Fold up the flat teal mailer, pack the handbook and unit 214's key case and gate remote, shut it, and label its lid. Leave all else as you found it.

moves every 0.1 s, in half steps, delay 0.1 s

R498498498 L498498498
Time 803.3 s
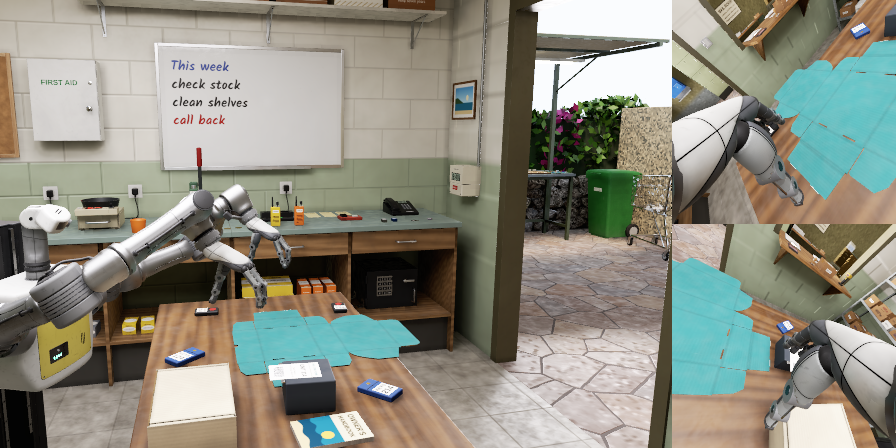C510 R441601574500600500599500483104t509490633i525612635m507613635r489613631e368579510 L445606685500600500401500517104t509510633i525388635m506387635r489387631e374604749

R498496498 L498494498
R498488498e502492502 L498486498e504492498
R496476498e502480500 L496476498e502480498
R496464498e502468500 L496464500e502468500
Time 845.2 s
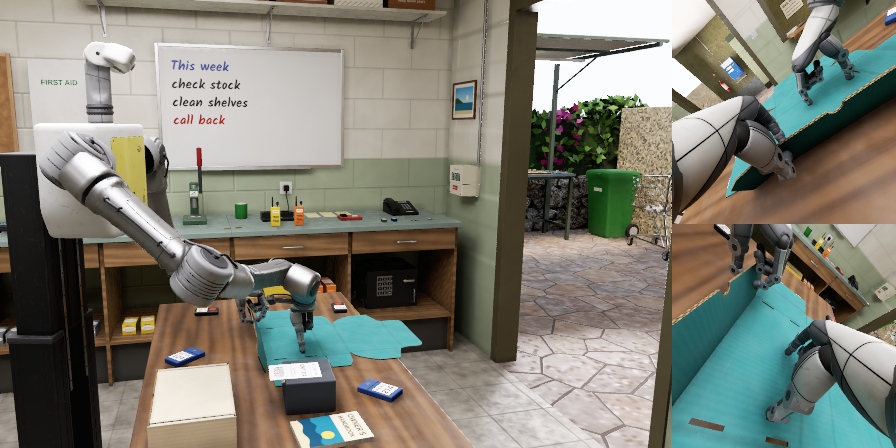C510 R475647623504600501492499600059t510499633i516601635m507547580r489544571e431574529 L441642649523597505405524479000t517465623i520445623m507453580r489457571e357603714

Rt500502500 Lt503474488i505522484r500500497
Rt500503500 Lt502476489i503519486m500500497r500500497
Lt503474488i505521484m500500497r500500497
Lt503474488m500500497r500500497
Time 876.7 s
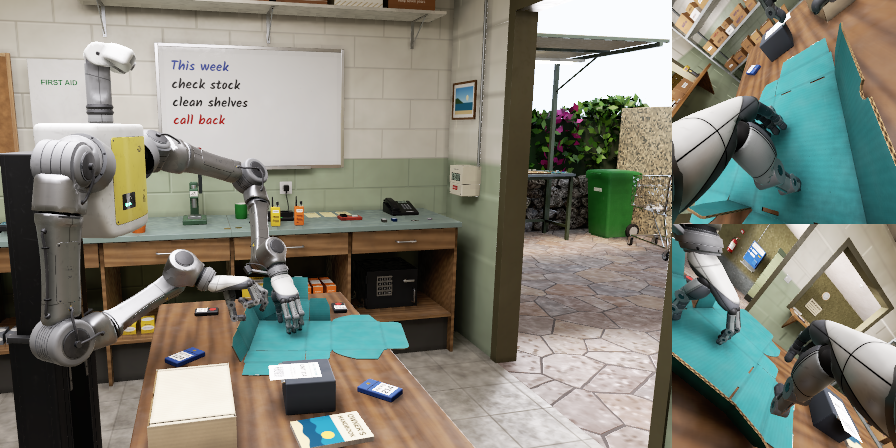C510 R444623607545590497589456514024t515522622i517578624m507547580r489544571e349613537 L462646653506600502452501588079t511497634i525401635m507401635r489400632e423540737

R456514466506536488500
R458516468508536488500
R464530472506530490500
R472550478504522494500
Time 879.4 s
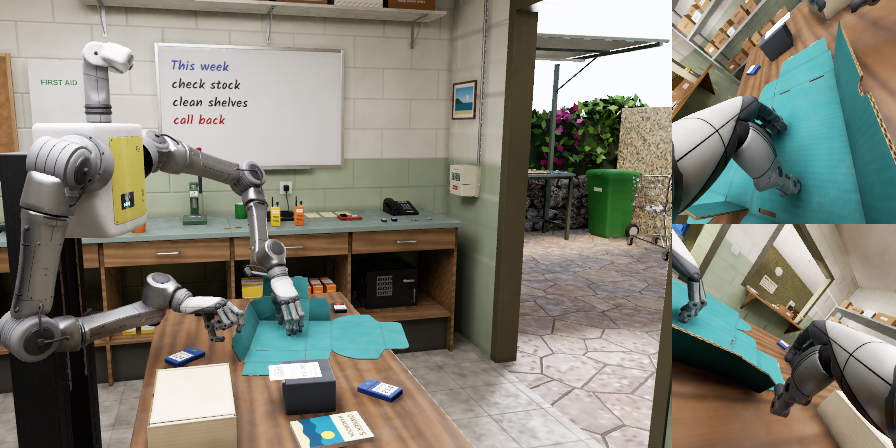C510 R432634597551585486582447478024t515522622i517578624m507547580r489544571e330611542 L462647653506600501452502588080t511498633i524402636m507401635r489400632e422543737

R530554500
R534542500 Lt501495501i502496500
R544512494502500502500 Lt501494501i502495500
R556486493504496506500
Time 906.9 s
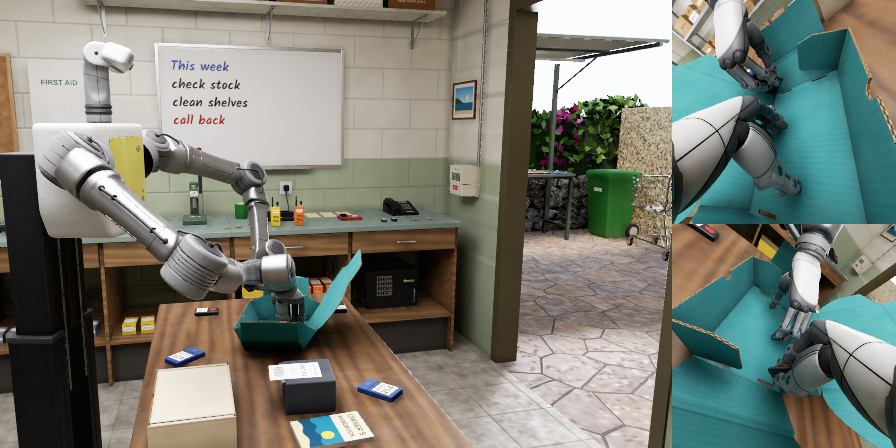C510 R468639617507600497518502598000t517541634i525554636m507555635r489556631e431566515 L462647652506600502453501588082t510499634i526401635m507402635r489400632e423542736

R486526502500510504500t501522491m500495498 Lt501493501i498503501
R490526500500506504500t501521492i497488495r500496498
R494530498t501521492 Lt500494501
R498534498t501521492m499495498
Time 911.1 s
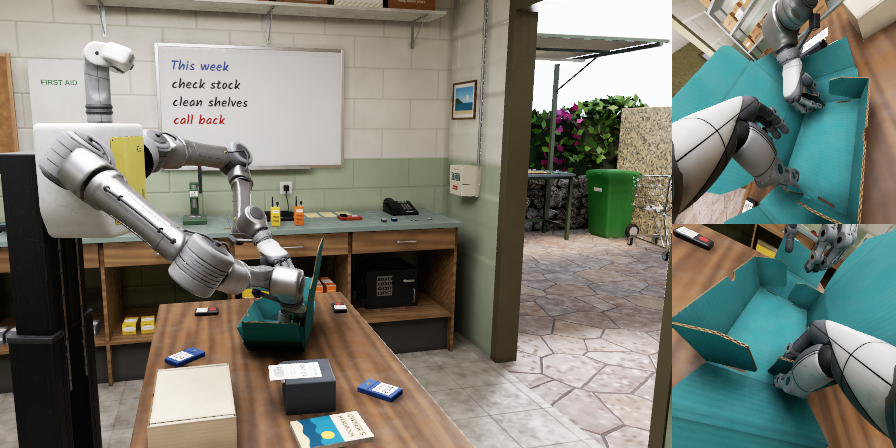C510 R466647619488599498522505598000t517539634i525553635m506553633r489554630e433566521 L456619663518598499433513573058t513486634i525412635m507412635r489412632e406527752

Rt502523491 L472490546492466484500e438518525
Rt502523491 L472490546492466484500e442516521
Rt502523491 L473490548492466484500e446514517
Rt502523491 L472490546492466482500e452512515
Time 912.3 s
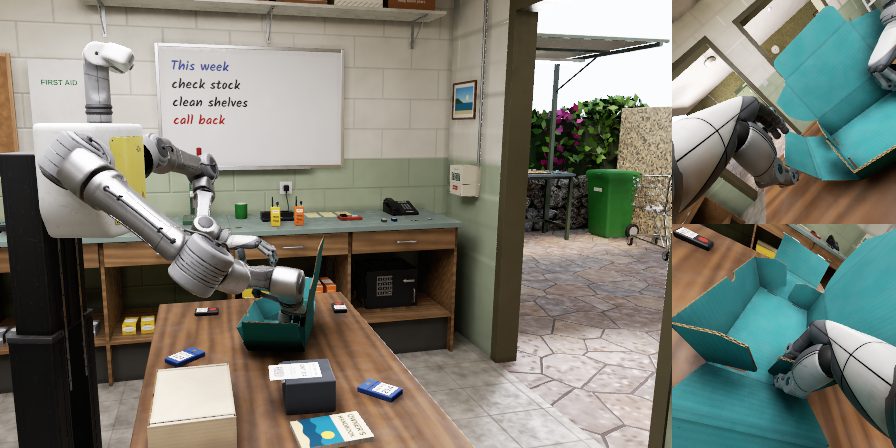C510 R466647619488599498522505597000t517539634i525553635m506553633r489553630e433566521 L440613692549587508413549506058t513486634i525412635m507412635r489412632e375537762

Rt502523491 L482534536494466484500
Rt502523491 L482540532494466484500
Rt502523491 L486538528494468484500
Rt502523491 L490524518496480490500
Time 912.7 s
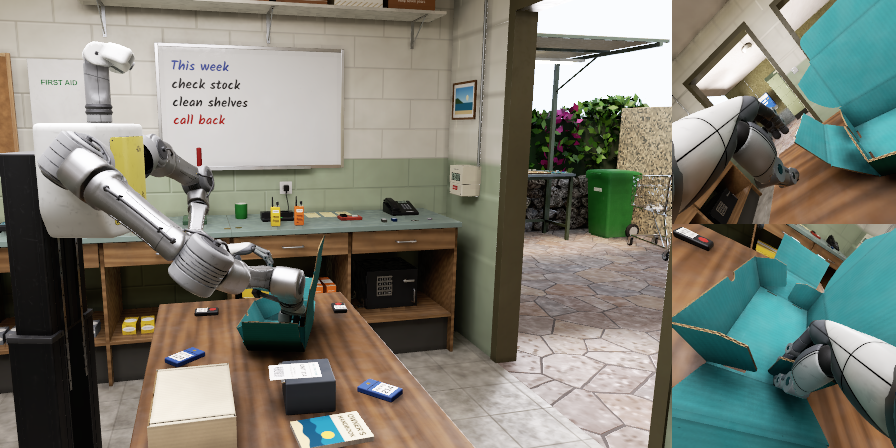C510 R466647619488599498522505597000t517539634i525553635m506553633r489553630e433566521 L436619700556581516420558482058t513486634i525412635m507411635r489412632e371549760

Rt502523491
Rt502523491 L500502498502498500500
Rt502523491
Rt502523491
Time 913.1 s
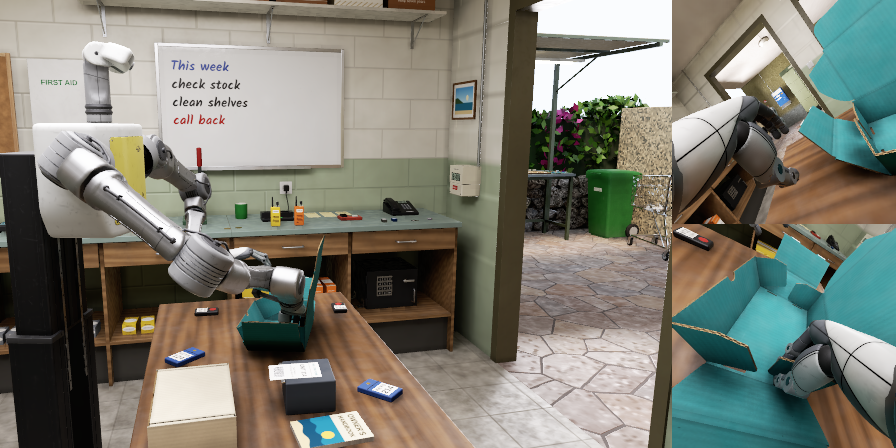C510 R466647619488599498522505597000t517539634i525553635m506553633r489553630e433566521 L435622703558579520425561474058t513486634i525412635m507412635r489412632e370554758

Rt502523491
Rt502523491
Rt502523491 L502500500
Rt502523491
Rt502523491
Rt502523491 L500500498
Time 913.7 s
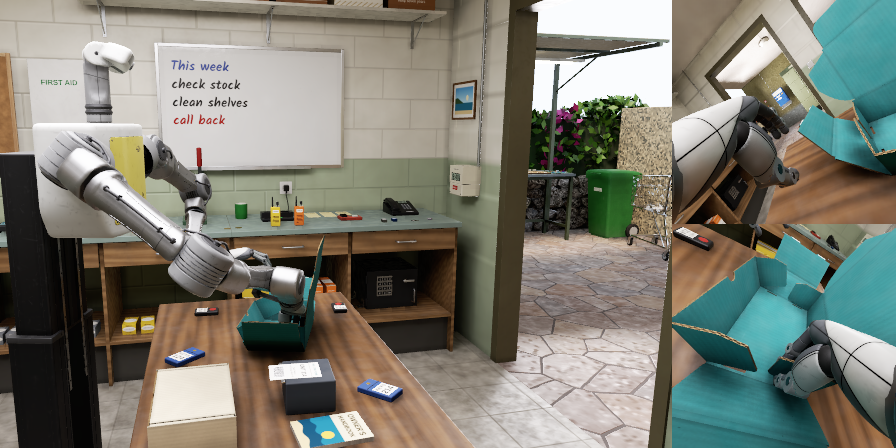C510 R466647619488599498522505597000t517539634i525553635m506553633r489553630e433566521 L436622702558579520425561474058t513486634i525412635m507412635r489412632e370554758

Rt502523491
Rt502523491
Rt502523491 Le486504502
Rt502523491 Le458516500
Rt502523491 Le436524499
Rt502523491 Le428528493
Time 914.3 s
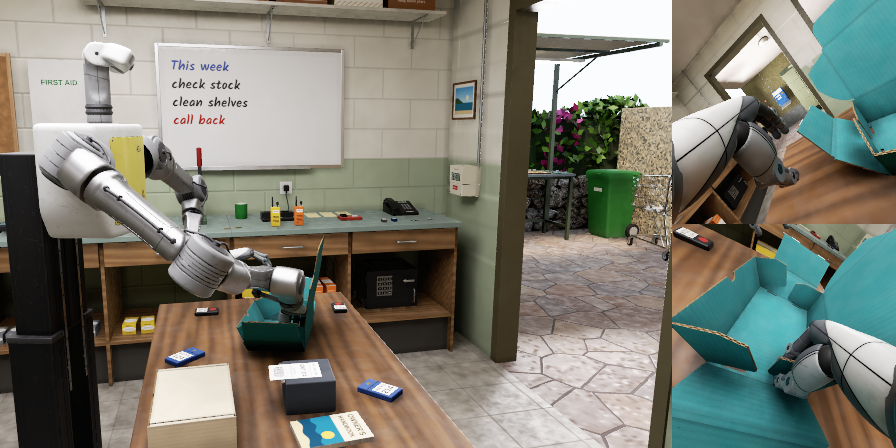C510 R466647619488599498522505597000t517539634i525553635m506553633r489553630e433566521 L436623702557579520425561474058t513486634i525412635m507412635r489412632e366556758

Rt502523491 Le424530489
Rt502523491 Le422534485
Rt502523491 Le420536479
Rt502523491 Le420538473
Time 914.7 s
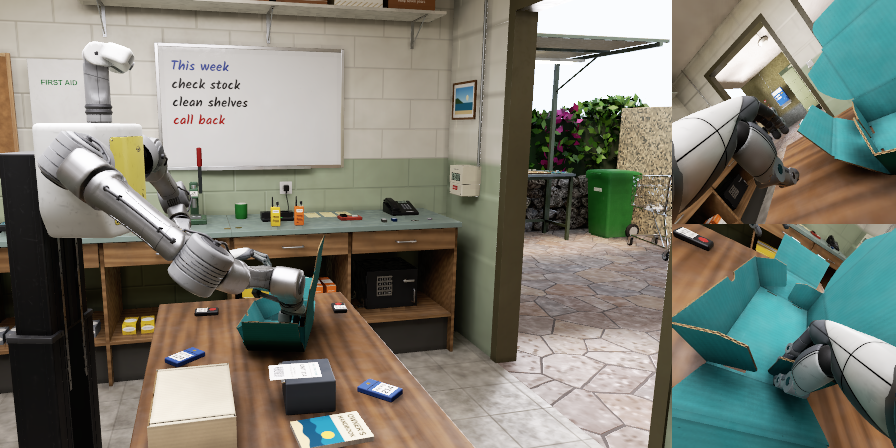C510 R466647619488599498522505597000t517539634i525553635m506553633r489553630e433566521 L436623702557579520425561474058t513486634i525412635m507412635r489412632e351562755

Rt502523491 Le418540465
Rt502523491 Le418544457
Rt502523491 Le430538459
Rt502523491
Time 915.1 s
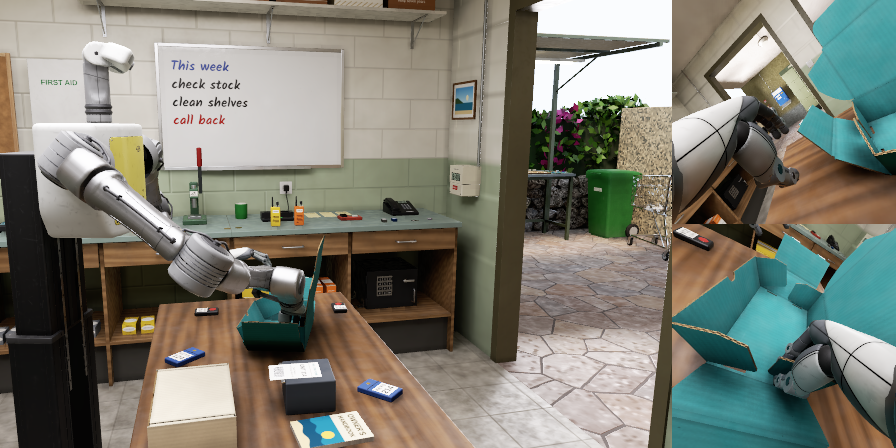C510 R466647619488599498522505598000t517539634i525553635m506553633r489553630e433566521 L436622703557579520425561474058t513486634i525412635m507412635r489412632e334570748

Rt502523491
Rt502523491
Rt502523491
Rt502523491
R488532496t502523491
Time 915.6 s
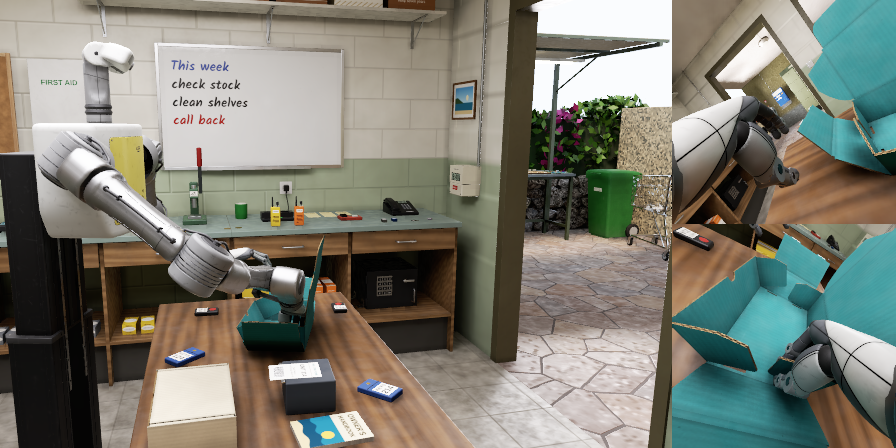C510 R466647619488599498522505598000t517539634i525553635m506553633r489553630e433566521 L436622702558579520425561474058t513486634i525412635m507412635r489412632e329573745

R488540496t502523491
R488542496t502523491m500497499
Rt502523491
Rt502523491r500499500
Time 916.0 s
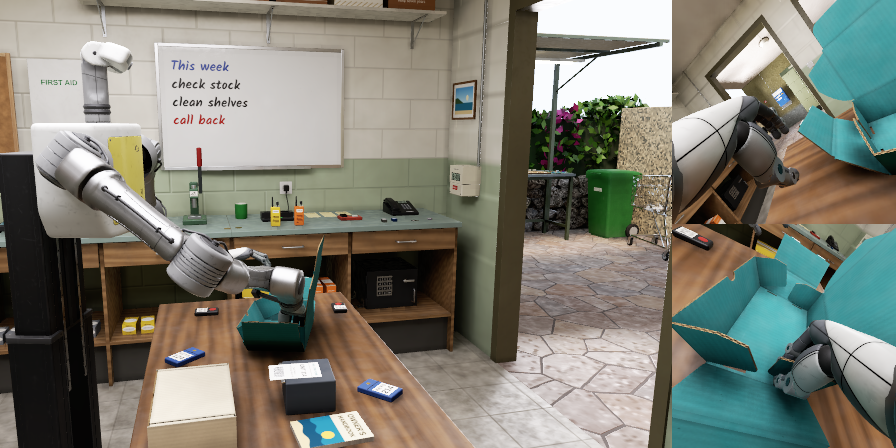C510 R466647619489599498522505597000t517539634i525552634m506552633r489553630e433566521 L435622702558579520425561474058t513486634i525412635m507412635r489412632e329573745

Rt502523492
R488540494t502524492
Rt502524492r500499499
Rt502523492
Rt502523491 L514520504500502500500
Rt502523491 L534552510498508500500
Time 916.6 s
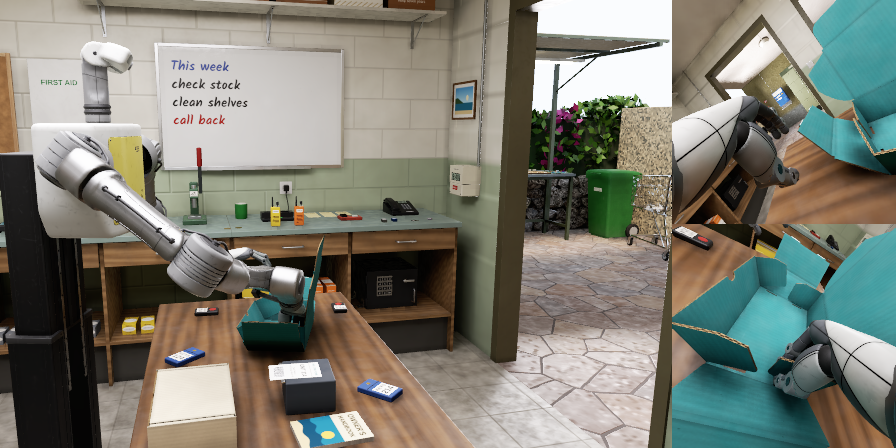C510 R466647619488599498522505597000t517539634i525552634m506553633r489553630e433567521 L435622702558579520425561474058t513486634i525412635m507412635r489412632e329573745

Rt502523491 L534566494498508500500
Rt502523491 L516558460
Rt502524492 L499532428
Rt502524492 L495504410e503554450
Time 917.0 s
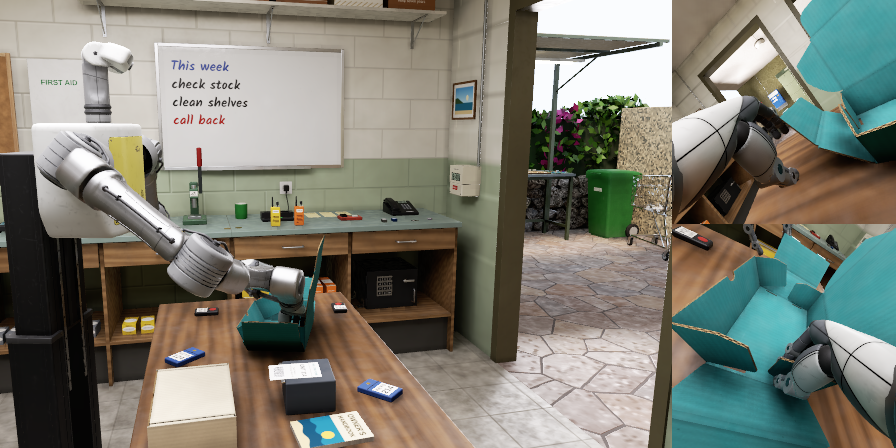C510 R466648619488599498522505597000t517539634i525552634m506552633r489553630e433567521 L440634700559579517425561477058t513486634i525412635m507412635r489412632e333579741

Rt502524492 L495486404e507552450
Rt502523491 L495478402e507552444
Rt502523491 L507482426500502504500
Rt502523491 L526488464498502506500
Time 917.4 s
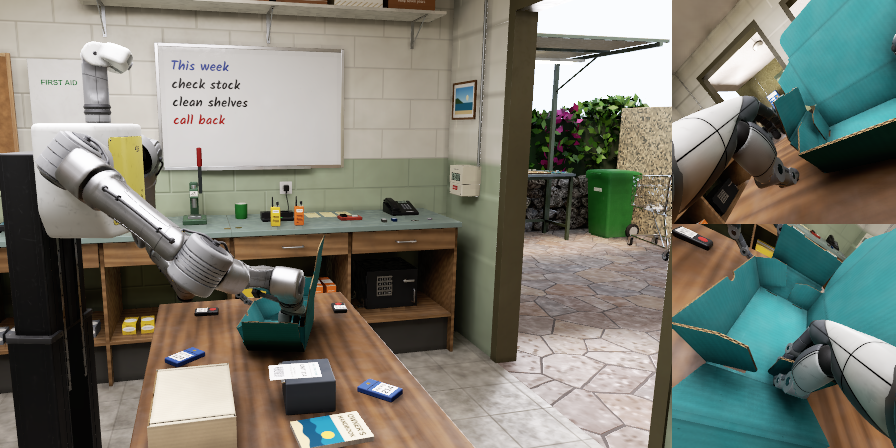C510 R466647619488599498522505597000t517539634i525552634m506553633r489553630e433566521 L439632681559579518425561477058t513486634i525412635m507412635r489412632e334591730

Rt502523491 L538496490498502506500
Rt502523492 L542498498498502506500i500500501
Rt502523492 L532500498498502506500
Rt502523492
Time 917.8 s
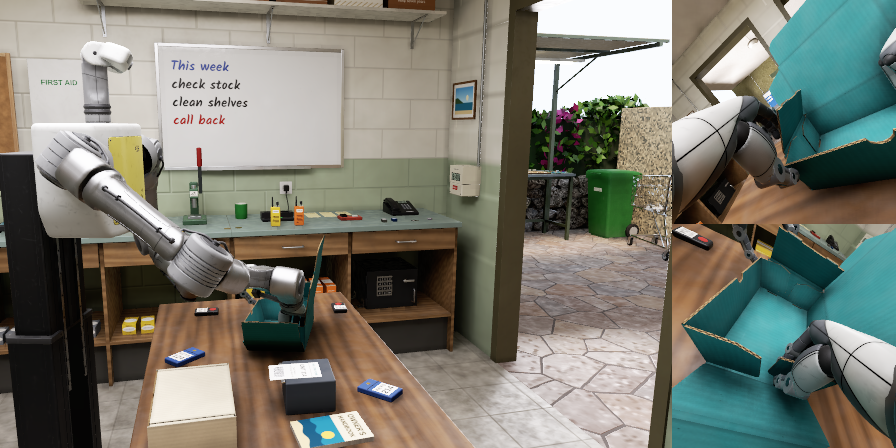C510 R466647619488599498522505597000t517539634i525552634m506552633r489553630e433566521 L445631676556581516422558477059t512487634i525412635m507412635r489412632e339595726

Rt502523492 Li500501500
Rt502523492
Rt502523492
Rt502523491 L502502498500510500500t500498500
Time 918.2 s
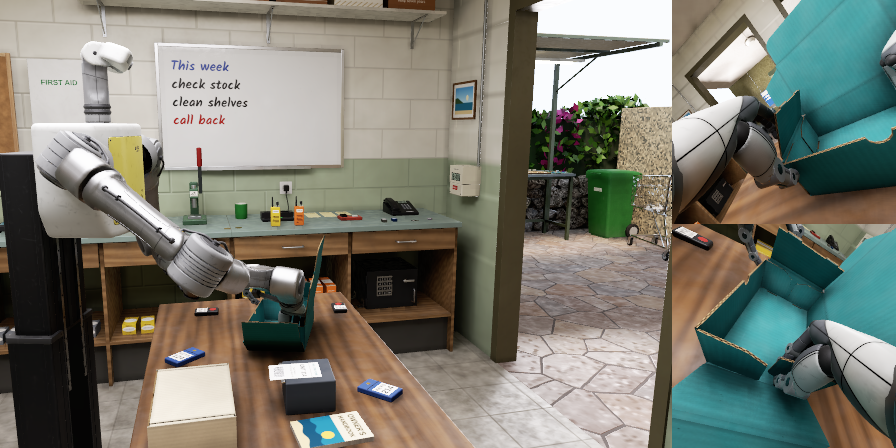C510 R466647619488599498522505597000t517539634i525552634m506552633r489553630e433566521 L446631676555582515421557477059t512487634i524412636m507412635r489412632e340595726

Rt502523491 L502502496500526500500
Rt502523492 L502502494500536500500i501501499e517450564
Rt502523492 L502502492500540500500
Rt502523492 L502502490500542502500
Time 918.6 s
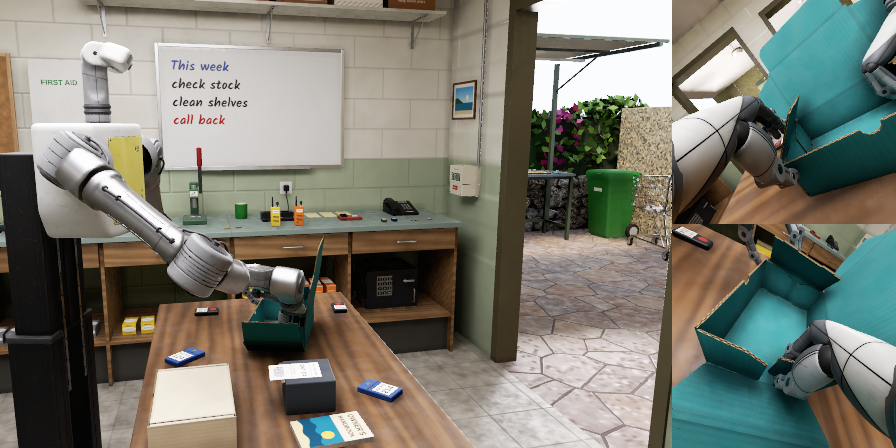C510 R466647619488599498522505597000t517539634i525552634m506552633r489553630e433566521 L446631674557582505418557492060t512487634i524411635m507412635r489412632e342589733

Rt502524492 L502500488500540502500i502502500
Rt502524492 L502500490500540500500
Rt502523491 L504502490498542500500i502503500e526450544
Rt502523491 L504504490500538508500t500497500e538450540
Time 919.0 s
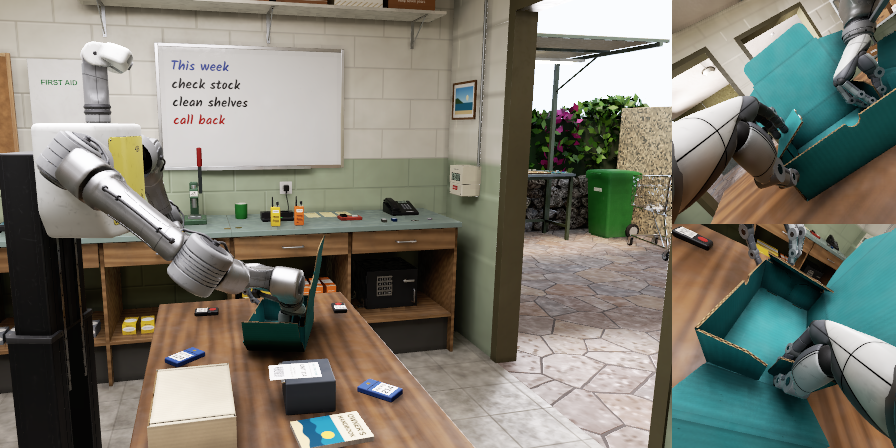C510 R466647619488599498522505597000t517539634i525552634m506553633r489553630e433566521 L446630672556582489420557516061t512488634i525410635m507412635r489412632e345579744

Rt502523491 L506506490506532516500i501504500
Rt502523491 L508506488508530522500i501504501
Rt502523492 L508506488508530522500i500504501
Rt502523492 L508506490510524522500
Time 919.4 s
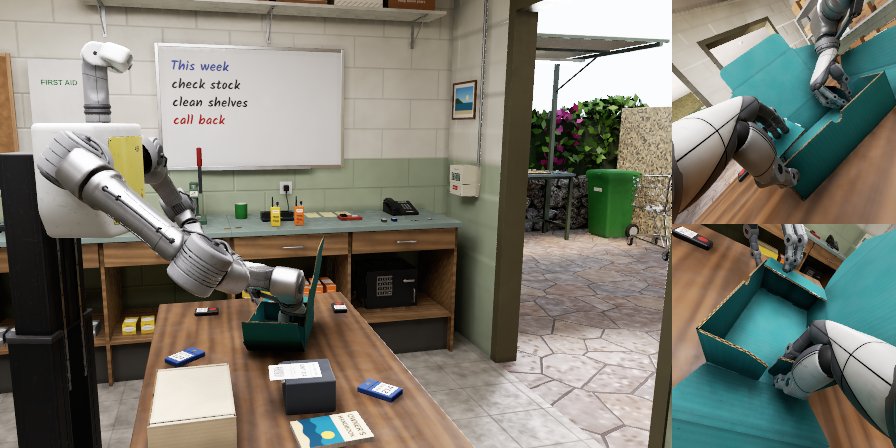C510 R466648619488599498522505597000t517539634i525552634m506552633r489553630e433566521 L446632669543588480420547537059t512487634i526412636m507411635r489412632e355569752

Rt502523492 L508508494512514522500
Rt502523492 L510508496512508522500t500497501i499500500m500501501
Rt502523492 L508508496512506524500i499498500
Rt502523492 L504506502510512518500i499497499
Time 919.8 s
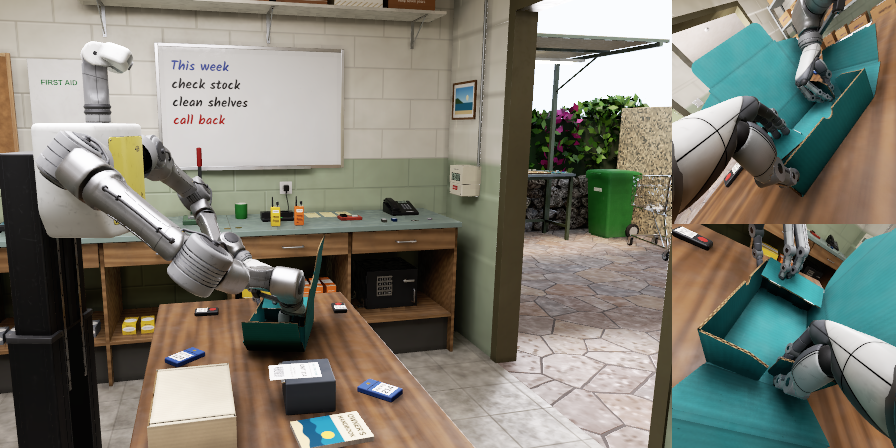C510 R466647619488599498522505597000t517539634i525552634m506552633r489553630e433566521 L447633668527595484418532548057t512486634i525415636m506412635r489411631e370558756

Rt502523492 L500506512506520510500
Rt502523492 L496504516504526504500t500498500i500499500
Rt502523492 L496502518502528502500t500499499
Rt502523492 L496502518500528502500
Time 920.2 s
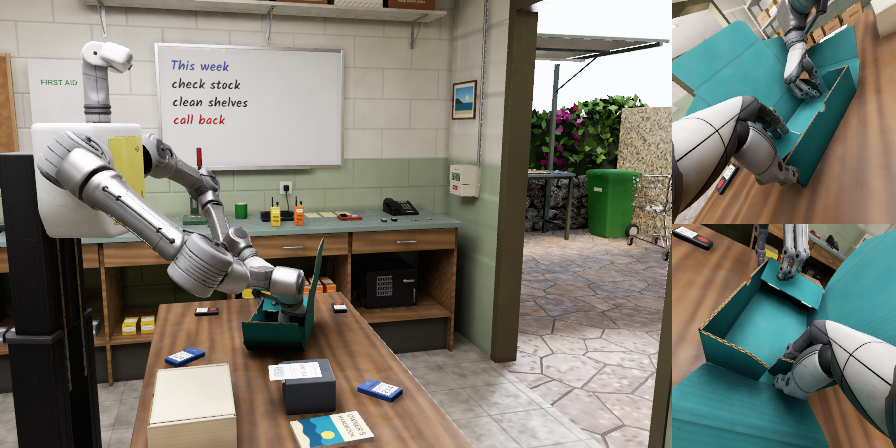C510 R466647619488599498522505597000t517539634i525552634m506552633r489553630e433566521 L446633670519597485425524561057t513484635i525412635m506411636r489410631e377551758

Rt502523492 L496502520500528502500t500501499m500501499r500502500
Rt502523492 L498500520500528500500m500502499
Rt502523492 L498500520500528500500t500502500
Rt502523492 L500502518500526502500m500503500
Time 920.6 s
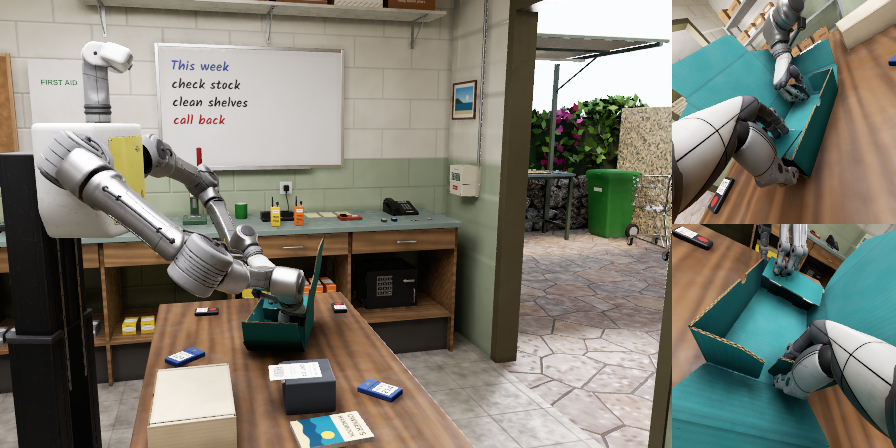C510 R466647619488599498522505597000t517539634i525552634m506552633r489553630e433566521 L445633674516597481439525575058t513485634i525412636m506410635r489412632e375547759

Rt502523491 L504502516500524502500m500504500r500499500
Rt502523491 L508502514502522502500
Rt502523492 L508502512502522502500m500505500
Rt502523492 L518504504504516502500m500506500
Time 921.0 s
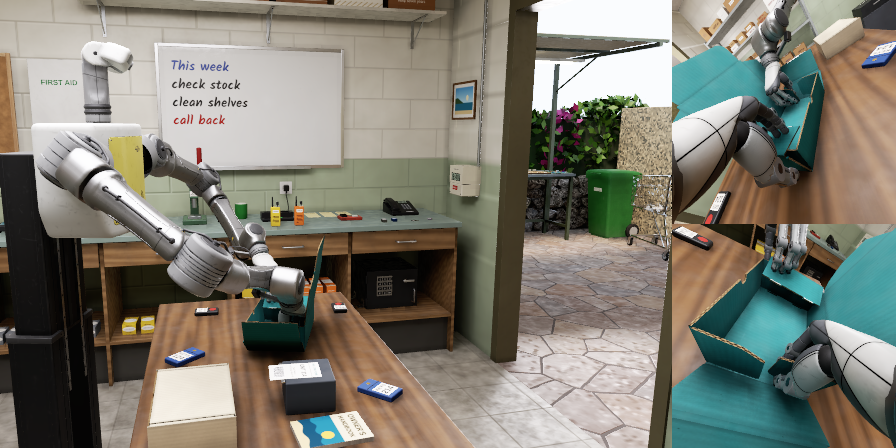C510 R466648619488599498522505597000t517539634i525552634m506552633r489553630e433566521 L445632677512597479453524585059t513486634i525412636m507409635r489411632e376546760

Rt502523492 L532504494506506504500
Rt502523492 L538506482510492506500m499505500
Rt502523492 L530508474510478506500
Rt502523492 L520508472512478506500
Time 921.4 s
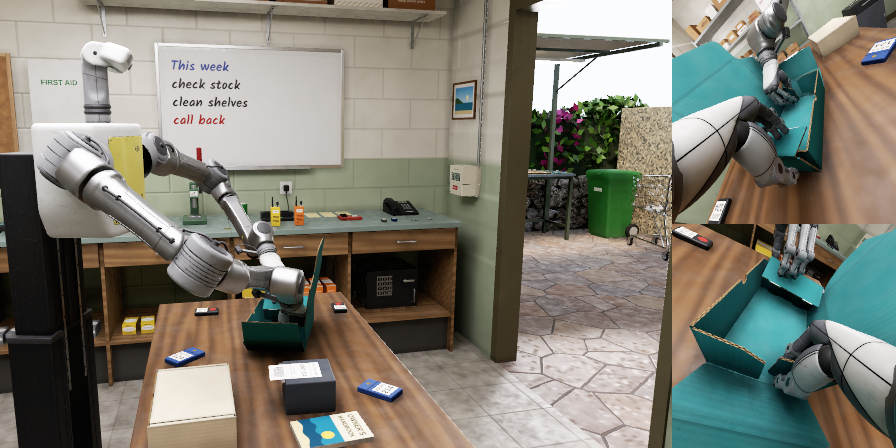C510 R466647619488599498522505597000t517539634i525552634m506552633r489553630e433566521 L451633675509598483454519586057t513486634i525412636m507414635r489411632e385543758

Rt502523492 L512510478516490508500
Rt502523492 L510512484518502512500m499499500
Rt502523492 L508514488520504514500
Rt502523492 L508518486522500516500m499498500
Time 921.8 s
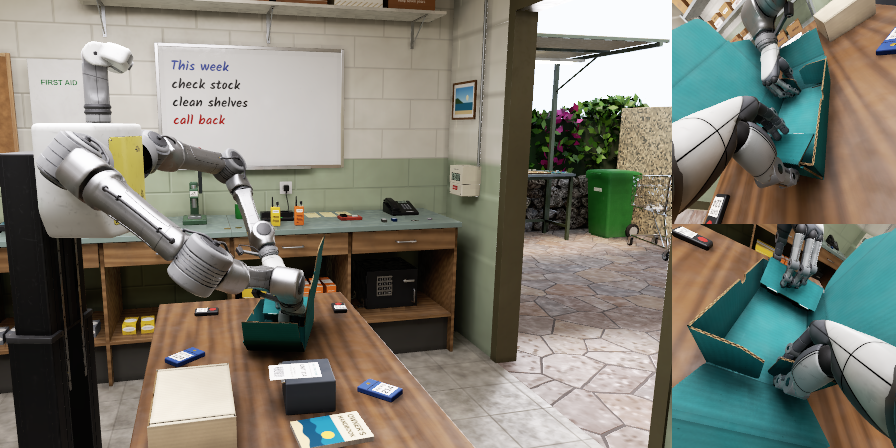C510 R466647619488599498522505597000t517539634i525552634m506552633r489553630e433566521 L453635671503600494448507585057t512487634i525412636m506415635r489411632e402533753

Rt502523492 L508520488526496518500m500498501e633420407
Rt502523492 L512520498522502512500m500498501r500501500
Rt502523492 L516518508508514504500
Rt502523491 L512516514500516500500t501495500m500499500r499503500
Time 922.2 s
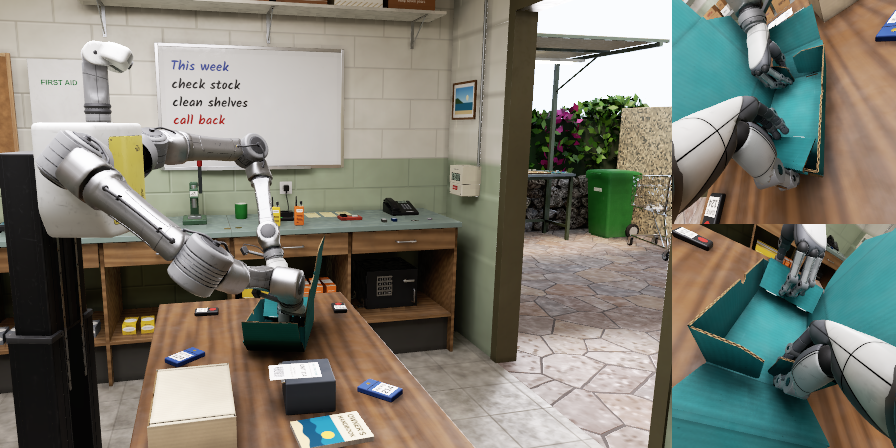C510 R466647619488599498522504597000t517539634i525552634m506553633r489553630e433566522 L454637670496600508449491586061t512490634i525412636m506413635r490410631e424519740

Rt502523491 Lt501495500m500499500r498503500
Rt502523491 L504512508500502502500t500498500
Rt502523492 Lt500501500r497505501
Rt502523492 L504510504t500501500r497505501
